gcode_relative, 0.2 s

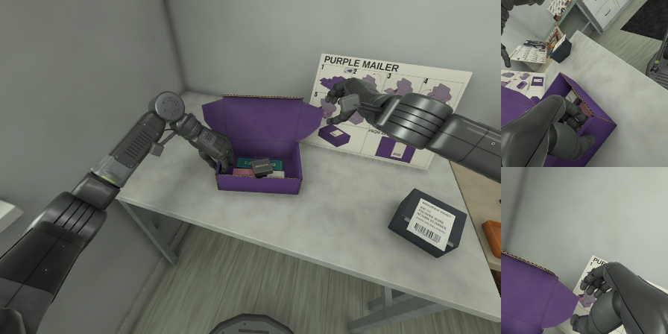R 590 -173 234, 50 30 -81, 86 -7 50, 42, tips 15 18 124, 21 75 125, 4 75 125, -13 76 121, -28 78 109. L 534 121 62, 15 -5 -99, 25 97 -1, 3, tips 17 -38 124, 23 -58 125, 4 -54 124, -13 -51 121, -28 -54 109. Base. Head 3 44. Camera 110 4 544, 67 4 -75, 5 -100 0

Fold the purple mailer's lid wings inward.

T1 G91 G1 X15.6 Y-3.5 Z-2.1 A5.7 B6.1 C-0.9 S41.7
T2 G91 G1 X0.0 Y0.0 Z0.0 A0.0 B0.0 C0.0 S0.0
